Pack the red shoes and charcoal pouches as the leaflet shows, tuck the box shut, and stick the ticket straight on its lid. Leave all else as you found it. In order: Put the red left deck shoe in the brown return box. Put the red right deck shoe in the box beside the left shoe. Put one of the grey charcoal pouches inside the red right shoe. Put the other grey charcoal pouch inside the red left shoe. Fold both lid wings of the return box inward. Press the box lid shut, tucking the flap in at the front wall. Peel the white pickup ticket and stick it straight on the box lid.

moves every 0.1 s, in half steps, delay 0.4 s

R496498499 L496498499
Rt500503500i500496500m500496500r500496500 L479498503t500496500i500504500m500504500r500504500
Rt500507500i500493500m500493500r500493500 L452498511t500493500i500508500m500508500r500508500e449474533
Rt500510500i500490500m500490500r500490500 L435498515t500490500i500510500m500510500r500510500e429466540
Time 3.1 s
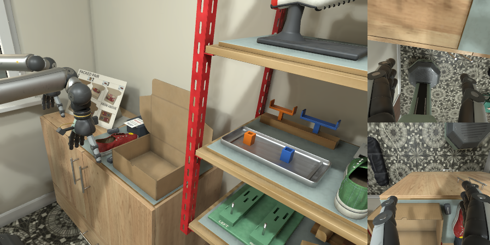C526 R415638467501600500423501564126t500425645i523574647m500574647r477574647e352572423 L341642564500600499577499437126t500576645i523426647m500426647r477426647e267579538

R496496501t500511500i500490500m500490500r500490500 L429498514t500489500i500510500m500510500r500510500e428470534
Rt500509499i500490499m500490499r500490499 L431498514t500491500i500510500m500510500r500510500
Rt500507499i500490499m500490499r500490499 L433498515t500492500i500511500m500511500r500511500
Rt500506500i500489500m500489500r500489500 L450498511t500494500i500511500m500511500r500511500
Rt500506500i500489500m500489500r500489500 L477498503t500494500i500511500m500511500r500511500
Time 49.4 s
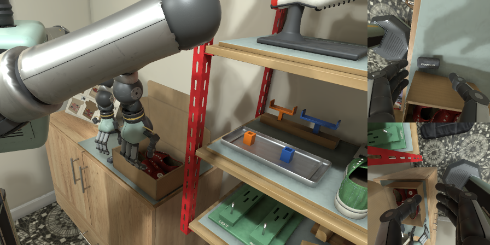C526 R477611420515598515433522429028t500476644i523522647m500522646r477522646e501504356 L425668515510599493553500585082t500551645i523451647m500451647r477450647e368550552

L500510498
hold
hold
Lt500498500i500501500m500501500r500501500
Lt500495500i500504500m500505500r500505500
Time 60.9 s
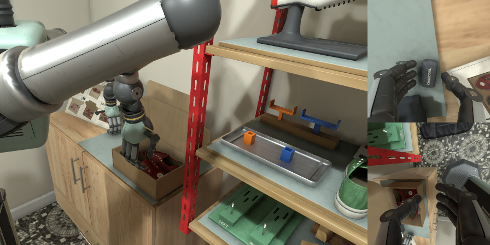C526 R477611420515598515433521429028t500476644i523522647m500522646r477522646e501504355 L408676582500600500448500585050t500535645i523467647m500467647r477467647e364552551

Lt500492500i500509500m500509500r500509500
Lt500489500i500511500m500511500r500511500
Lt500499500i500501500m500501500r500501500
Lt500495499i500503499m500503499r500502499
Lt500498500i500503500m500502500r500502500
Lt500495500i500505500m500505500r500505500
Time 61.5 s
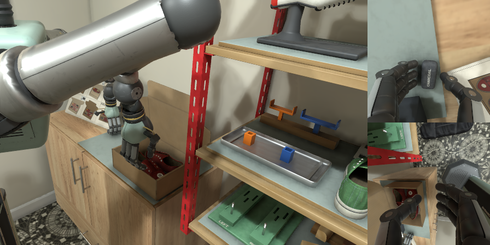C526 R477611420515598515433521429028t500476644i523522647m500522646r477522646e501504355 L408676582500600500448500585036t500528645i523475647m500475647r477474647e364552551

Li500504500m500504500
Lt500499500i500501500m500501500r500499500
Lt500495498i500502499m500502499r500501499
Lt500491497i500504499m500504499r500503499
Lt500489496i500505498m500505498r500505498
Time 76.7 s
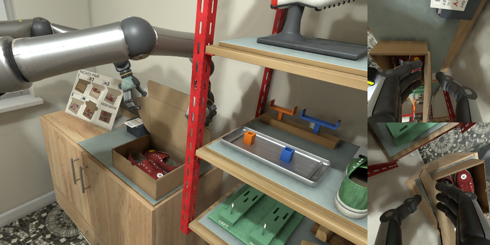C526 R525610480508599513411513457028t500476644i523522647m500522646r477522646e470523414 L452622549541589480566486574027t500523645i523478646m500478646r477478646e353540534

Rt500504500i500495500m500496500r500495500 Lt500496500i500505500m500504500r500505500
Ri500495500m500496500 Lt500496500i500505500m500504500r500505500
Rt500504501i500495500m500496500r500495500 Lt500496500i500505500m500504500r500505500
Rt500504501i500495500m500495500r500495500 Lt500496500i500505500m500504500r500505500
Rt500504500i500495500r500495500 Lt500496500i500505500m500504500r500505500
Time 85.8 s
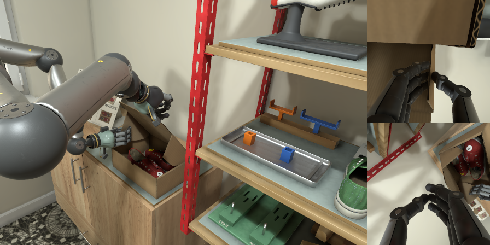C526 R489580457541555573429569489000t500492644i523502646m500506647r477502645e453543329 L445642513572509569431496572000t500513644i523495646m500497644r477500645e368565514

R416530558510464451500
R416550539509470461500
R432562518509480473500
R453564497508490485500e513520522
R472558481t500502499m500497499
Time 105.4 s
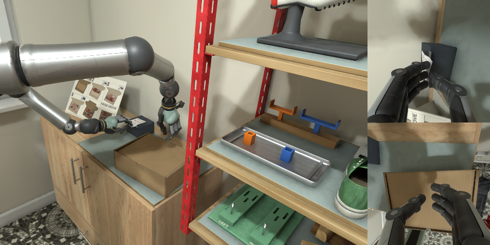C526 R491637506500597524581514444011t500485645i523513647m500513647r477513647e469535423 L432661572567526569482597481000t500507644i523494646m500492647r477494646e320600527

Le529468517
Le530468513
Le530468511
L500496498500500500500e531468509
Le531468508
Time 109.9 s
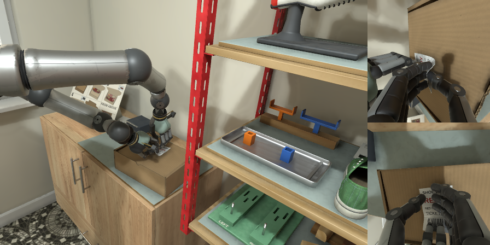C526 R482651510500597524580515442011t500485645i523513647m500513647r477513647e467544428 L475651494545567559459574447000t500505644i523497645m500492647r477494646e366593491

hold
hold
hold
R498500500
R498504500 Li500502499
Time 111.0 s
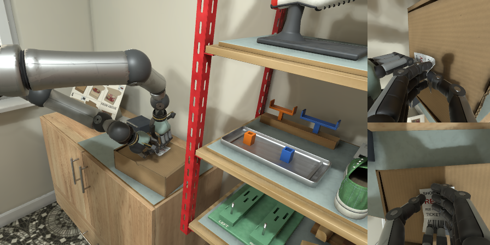C526 R482652510500597524580514442011t500485645i523513647m500513647r477511645e467545429 L475651494545567559459574447000t500505644i523498645m500492647r477494646e366593491

R494516499r500507504 Li500503498r500501500
R494516499r500510505
R494518499r500511505 L498498500
Rm500502502r500512506
Rm500503502r500514507
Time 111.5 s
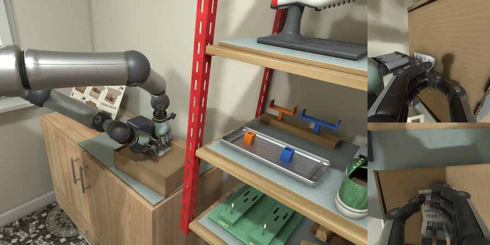C526 R483653511500597524580514442009t500485645i523513647m500512646r477507643e466546430 L475651494545567559459574447000t500505645i523498645m500492647r477494646e366593491

Rr500515507
Rm500504502r500516507
Rr500517507 Lt500496498i500502499m500507497
R495520497502500499500m500504502r500518507 Lt500499500i500501500m500501500r500501500
Rr500519507 Lt500501500i500499500m500499500r500499500
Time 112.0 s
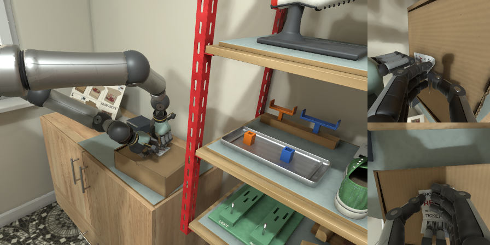C526 R482653511500597524580514442009t500485645i523513647m500511646r477507644e466546430 L474651494545567559460574447000t500506645i523498644m500492647r477494646e366593490

Rm500504502r500520508
R497522497m500505502r500521508 Li500498500m500499500r500498500
Rr500522507 Lt500500499m500498500r500498500
R497522497r500523507 Lt500503499i500496500m500495500r500495500
Rm500505502r500524507 Lt500509499i500491501m500493500r500492500
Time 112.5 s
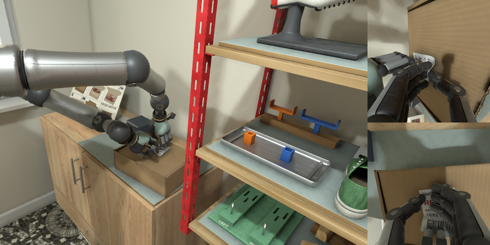C526 R482653511500597524580514442009t500485645i523513647m500512646r477509645e466546430 L474651494545567559459574447000t500508646i523497644m500491647r477494646e366593490

Rr500524507 Lt500510498i500490501
R499520496r500525507 Lt500509498
Rr500526507 Lt500506498i500496501
Li500498501m500500499
Rr500527507 L495498497r500499500
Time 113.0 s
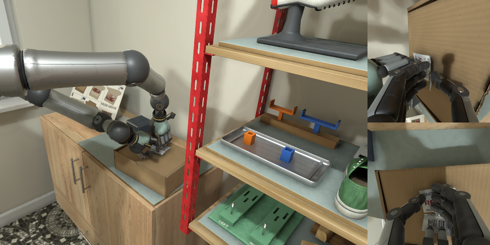C526 R482653511500597524580515442010t500485645i523513647m500513647r477510645e466546430 L475651494545567559459574447014t500517645i523488645m500485647r477486646e366593490

L490496489t500499500
Rr500528507 L484494480
L477488468t500497500
Rr500529508 L467480457t500496499
R501520494r500528507 L456476469t500497500
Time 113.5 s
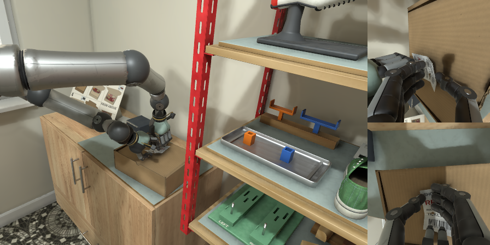C526 R482653511500597524580515442010t500485645i523513647m500513647r477510645e466545430 L474651494545567559460574447020t500522644i523485646m500485646r477485646e366593491

L446462475
Rm500501500 L432444490
L425432503
Rm500500499r500528506 L430436508
Rm500499499r500529506 L447452506
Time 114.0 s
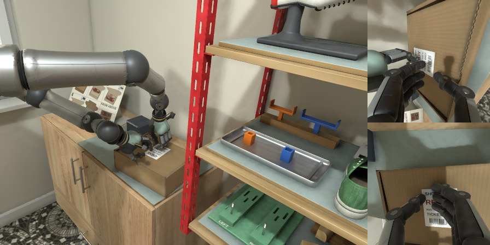C526 R482652511500597524580515442013t500485645i523513647m500515648r477512646e466546430 L464644485546567559459574447016t500518644i523485646m500485646r477484646e361596496

Rm500498499 L472476504
Rm500498500
Rm500498500
hold
Rr500529506
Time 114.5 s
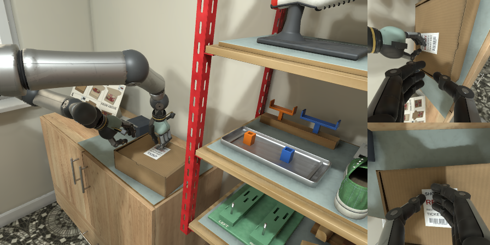C526 R482652511500597524580515442012t500485645i523513647m500515647r477513646e466546430 L448630485546567558459574447015t500518644i523485646m500485646r477484646e352599505

hold
L503502503
hold
Rr500530506
hold
hold
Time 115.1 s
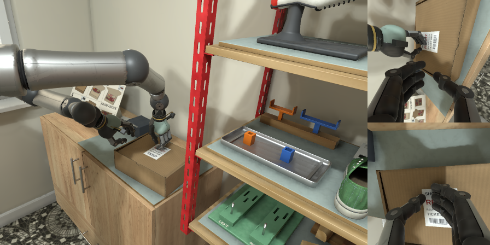C526 R482652511500597524580515442010t500485645i523513647m500513647r477512646e466546430 L449631485545567559459574447015t500518644i523485646m500485646r477484646e352599505

R500522492500500500500
R494518482490500506500
R485516470483500510500r500530506
R475514459485498511500
R468512453490498508500 L498498500
R465510459495500503500r500521503
R464510469r500515503
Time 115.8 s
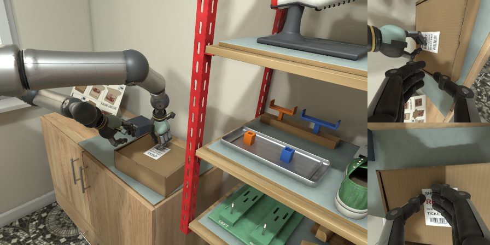C526 R481652510496598519579515441010t500485645i523513647m500513647r477516647e464545433 L449631486545567559459574447015t500518644i523485646m500485646r477484646e352599505

R471508485r500509502
R483508494500500502500r500502501
R503510486r500497500
R522510477r500492499
R534508471r500491498
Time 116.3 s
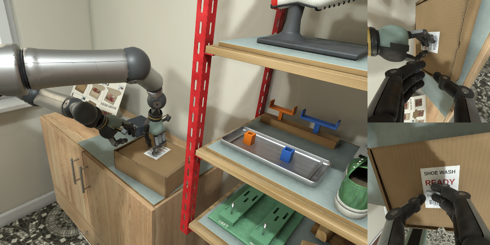C526 R473652502492599513579514440010t500485645i523513647m500513647r477532651e467543429 L449631485545567559459574447015t500518644i523485646m500485646r477484646e352599505

R536504480r500494499
R534504502r500495499
R525506525r500496499
R508506535r500497499
R492508535
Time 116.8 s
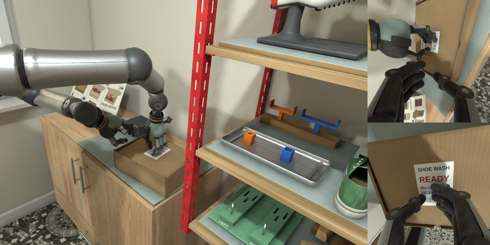C526 R478653498491599512579514441010t500485645i523513647m500513647r477520649e468543426 L449631486545567559459574447015t500518644i523485646m500485646r477484646e352599505

R476508533
R462508528
R461510524
R464510520m500501500
R474510512
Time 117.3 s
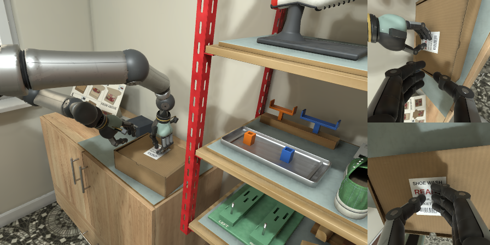C526 R482653505491599512579514440010t500485645i523513646m500512646r477512646e463546434 L449631486545567559459574447015t500518644i523485646m500485646r477484646e352599505

R486510505
Ri500501501m500502501r500502501
hold
R491504502t500498500i500504501m500504501r500505501
R491490502t500497500i500505501m500505501r500506501
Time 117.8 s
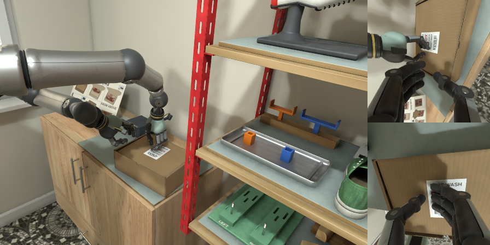C526 R476653510492599512579514440010t500485645i523513646m500513646r477512646e462546437 L449631486545567559459574447015t500518644i523485646m500485646r477484646e352599505

R494470499t500498500
R498444491t500495500i500505500m500505500r500505500
R498428481t500496500i500503500m500503500r500502500
R501422471
R503422464
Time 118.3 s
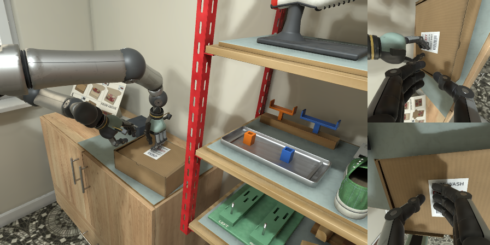C526 R475651510491599512579514441016t500483645i523517647m500517647r477517647e462544437 L449631486545567559459574447015t500518644i523485646m500485646r477484646e352599505

R502430467
R500444473
R499470485
hold
hold
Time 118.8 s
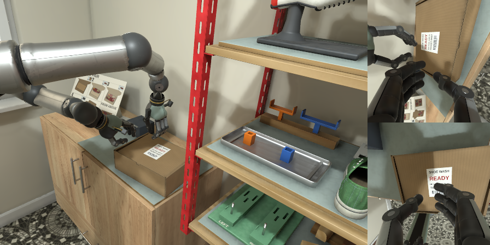C526 R476630502491599513579515441022t500479645i523519647m500519647r477519647e468531425 L449631486545567559459574447015t500518644i523485646m500485646r477484646e352599505

R496498499
hold
hold
hold
hold
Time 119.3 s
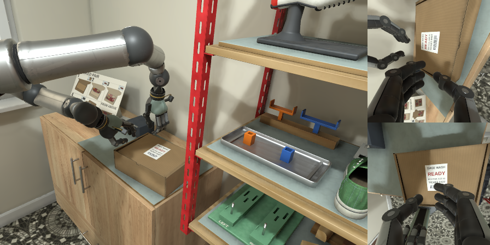C526 R476627501491599513579515441023t500479645i523519647m500519647r477519647e468529423 L449631486545567559459574447015t500518644i523485646m500485646r477484646e352599505

hold
hold
hold
hold
hold
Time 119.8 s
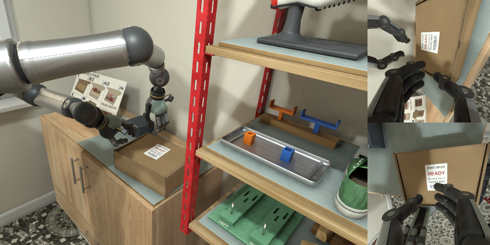C526 R476627501491599513579515441023t500479645i523519647m500519647r477519647e468529423 L449631486545567559459574447015t500518644i523485646m500485646r477484646e352599505

hold
hold
hold
hold
hold
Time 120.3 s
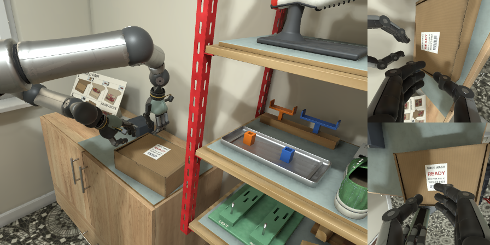C526 R476627501491599513579515441023t500479645i523519647m500519647r477519647e468529423 L449631486545567559459574447015t500518644i523485646m500485646r477484646e352599505

done
